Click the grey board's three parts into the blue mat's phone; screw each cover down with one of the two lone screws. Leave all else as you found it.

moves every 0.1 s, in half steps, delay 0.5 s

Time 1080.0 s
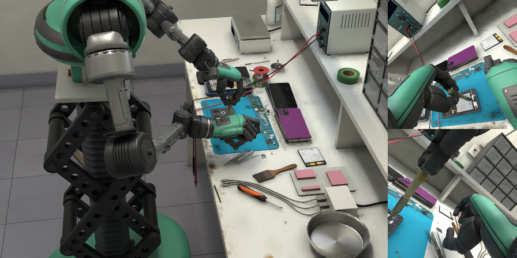C536 R538771612561579509578439512016t517525606i517568607m506544574r490541566l479539560e464718528 L525751634501600503407502462004t515461624i523442625m506442625r490457556l478458551e472717702

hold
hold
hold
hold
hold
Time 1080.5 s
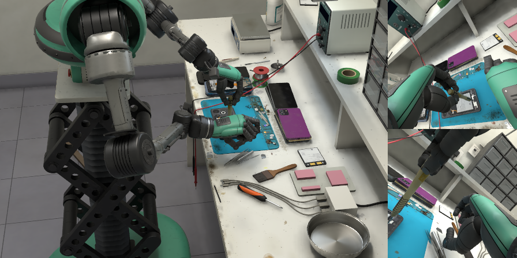C536 R538771612561579509578439512016t517525606i517568607m506544574r490541566l479539560e464718528 L525751634501600503407502462004t515461624i523442625m506442625r490457556l478458551e472717702

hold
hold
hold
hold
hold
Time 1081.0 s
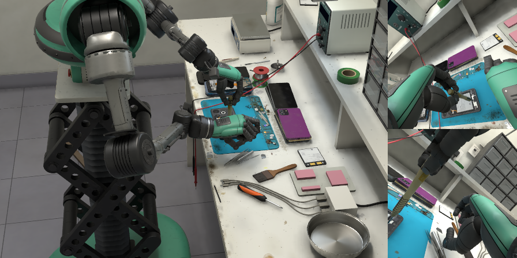C536 R538771612561579509578439512016t517525606i517568607m506544574r490541566l479539560e464718528 L525751634501600503407502462004t515461624i523442625m506442625r490457556l478458551e472717702

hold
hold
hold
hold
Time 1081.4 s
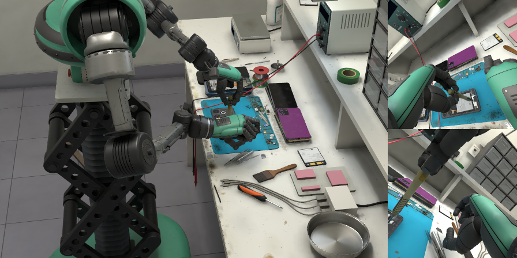C536 R538771612561579509578439512016t517525606i517568607m506544574r490541566l479539560e464718528 L525751634501600503407502462004t515461624i523442625m506442625r490457556l478458551e472717702

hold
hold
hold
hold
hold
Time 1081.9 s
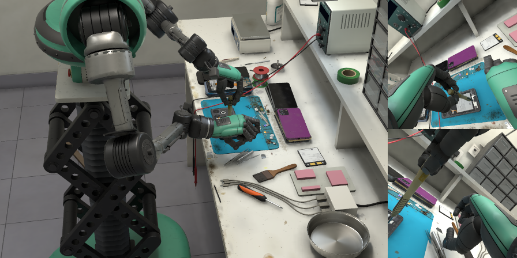C536 R538771612561579509578439512016t517525606i517568607m506544574r490541566l479539560e464718528 L525751634501600503407502462004t515461624i523442625m506442625r490457556l478458551e472717702

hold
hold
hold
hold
